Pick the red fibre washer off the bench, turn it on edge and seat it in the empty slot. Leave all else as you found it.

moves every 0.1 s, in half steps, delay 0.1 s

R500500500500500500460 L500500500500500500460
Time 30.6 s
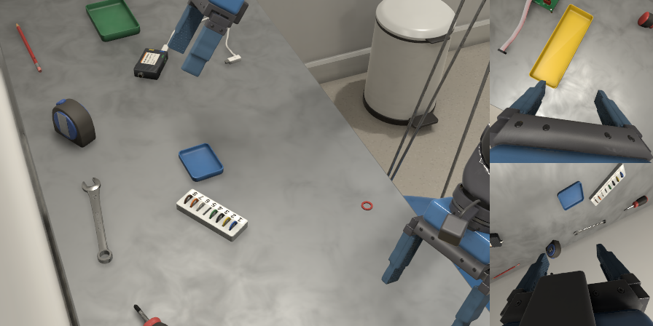C545 R478670481451579462527473408094e571643545 L556691382465588469437502577094e630644460

R500500500486522490460 L498500518500504500460
R500498500466556474460 L493500548500512500460
R501498502454574463500 L489500570499518503460
R501498502450580461500 L489502584499522503460
R500500500450580461460 L488502590501526502500
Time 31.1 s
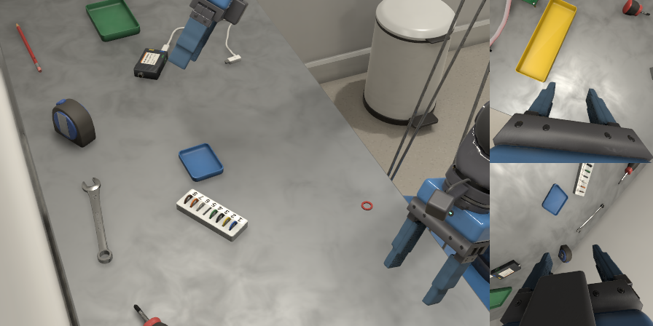C545 R478670481451579462480448417073e571643545 L554691394461588473445501583054e635643464

R500500500451580463460 L488506590501528502500
R500500500451580463462 L487510588501528504500
R500500500450580461500 L487512588501530504500
R500498500450580461500 L487512585501532502500
R500498500450580461500 L488516583501532502500
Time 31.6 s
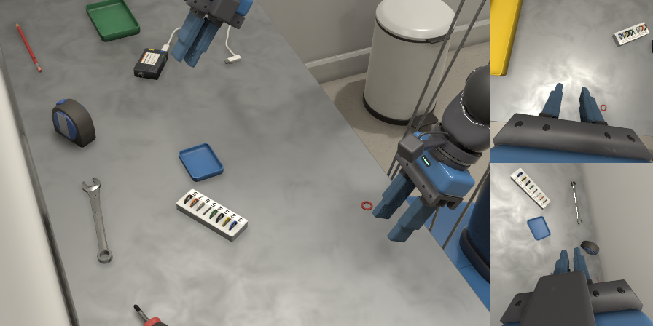C545 R477670481451579462418444488013e571643545 L551693419453587484469501595034e647640467

R500500500450582461500 L488520575502532503500
R500500500450582461500 L490522569502532503500
R500500500450580461500 L490522562501530504500
R500500500451580463500 L492526556499530503500
R500500500451580463500 L494524545501528502500
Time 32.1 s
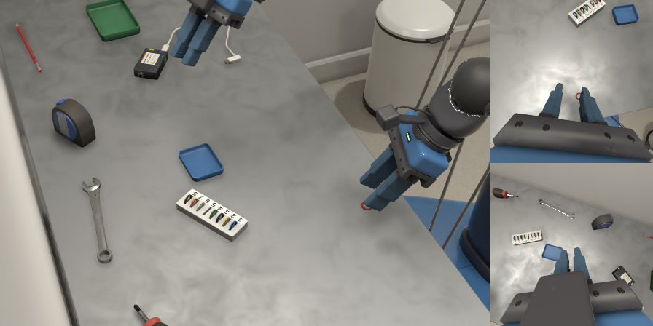C545 R477670481451579462430490570013e571643545 L548699438449586499498500600034e653639464

R500500500448580462500 L495520532501522502500
R500500500462560472500 L498512518501514502500
R500498500484526487500 L500504507
L501500502
hold
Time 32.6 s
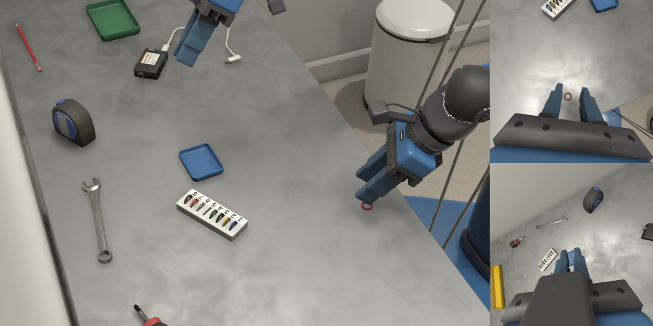C545 R477670481451579462475528592013e571643545 L547703444448585507513500599034e653639462

L500500500500500500497
L499506498500500500496
L498516497
L498520497500500500497
L498518497
L499516498
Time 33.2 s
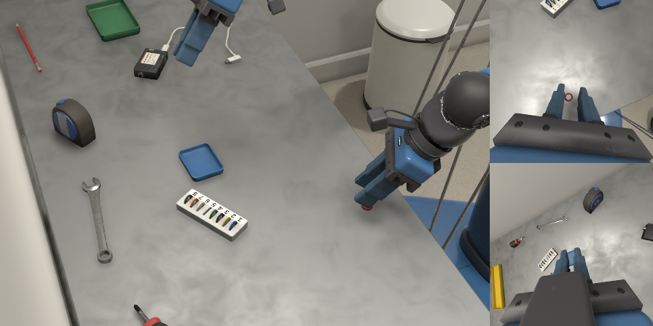C545 R477670481452579462474528592013e571643545 L546706444448585507513500599027e652640462

L500516500
L500514500
L500510500
L500506500
L503504501
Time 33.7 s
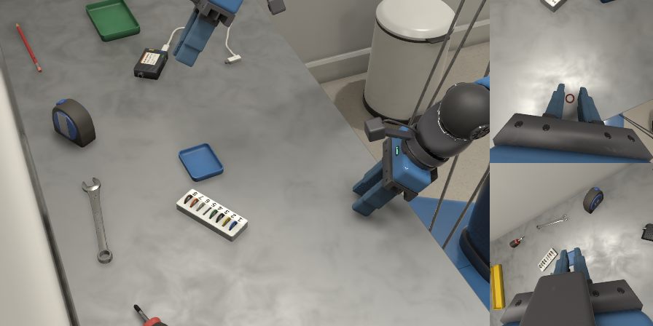C545 R477670481452579462474528592013e571643545 L546710444448585507513500599027e651640462

hold
L503504501502500499497
hold
hold
hold
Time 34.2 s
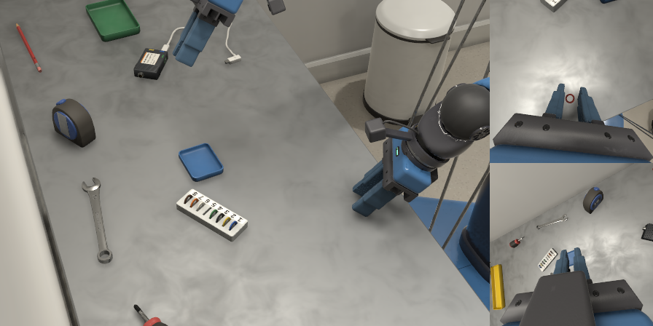C545 R477670481452579462474528592013e571643545 L546710444448585507513500599027e651640462

hold
L501504502500500500497
R500500500
L502504503501500497497
hold
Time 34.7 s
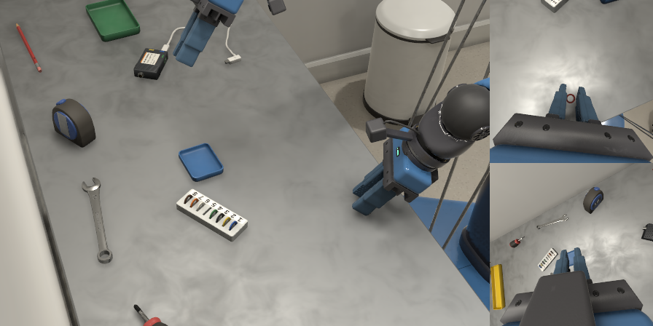C545 R478670481451579462474528592013e571643545 L546710443448585507513500599019e651640462

R500500500 L501504502502500499497
hold
L501504502500500500500
hold
hold
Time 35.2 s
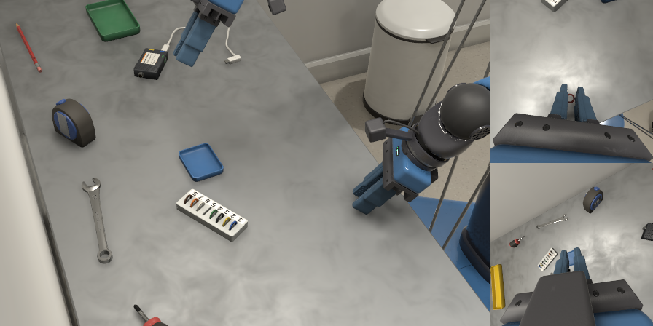C545 R478670481452579462474528592013e571643545 L546710443448585506513500599017e651640462

R514506474493494493500 L500488500503502505500
R529512450487486487500 L498472501508502512500
R537514437483480482500 L494460499511500519500
R542516434481478479500 L492460498510502522500
R543516435480478477500 L490462499511502524500
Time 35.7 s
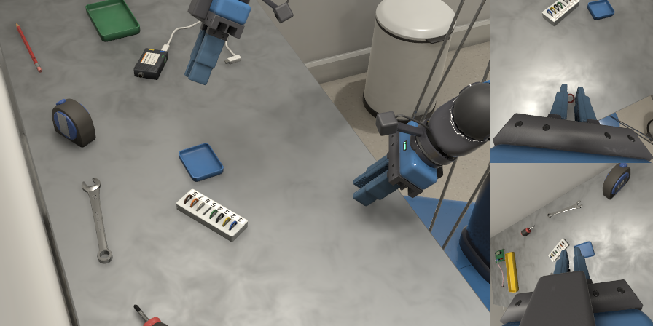C545 R484673470465579449468541586013e570642544 L546703443439579512514496599018e653639465

R540516437480476477500 L484462498511502524500
R539516443481476479500 L479464497511502524500
R537516447480478480500 L476468497511502524500
R537514451478478478500 L473470496511502524500
R536514457480478477500 L469472497512502526500
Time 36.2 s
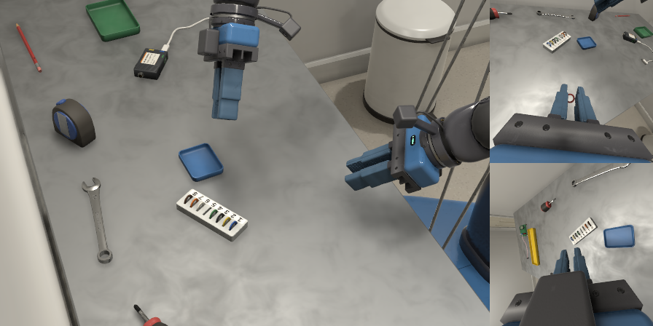C545 R495678454494572431462562568013e565641540 L540694443424561521518489598017e652638470

R534514461480476477500 L465474497512502526500
R532512465480476477500 L463476495511502524500
R531512470481478479500 L459476496511502524500
R528512474480478480500 L453478495511502524500
R529512478480478477500 L451482494511502524500
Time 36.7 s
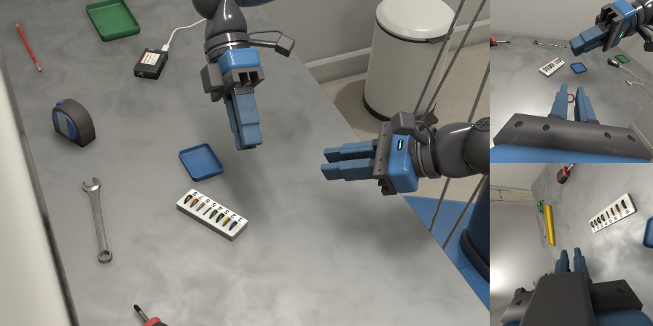C545 R504681443524556421464581546013e557638535 L530687442412539528523483596017e646640468

R528512484481478479500 L451484494513502523500
R521508488484482484500 L458488494509502518500
R514506493489486488500 L466492496506502513500
R508502497493492493500 L482494498503500508500
R503500501
